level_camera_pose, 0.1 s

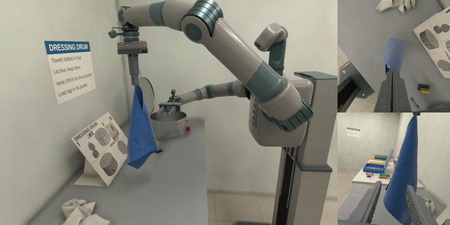R -45 363 1088, -26 3 -96, -97 0 26, 50. L -150 145 896, 0 100 0, -82 0 58, 1. Base. Camera 667, -1 31 95, 100 4 0
R489591522474503404403500526050 L462536474500600500418500558001 B500500500

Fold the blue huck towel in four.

R490590521473503404404500527050 L462536474500600499406501533000
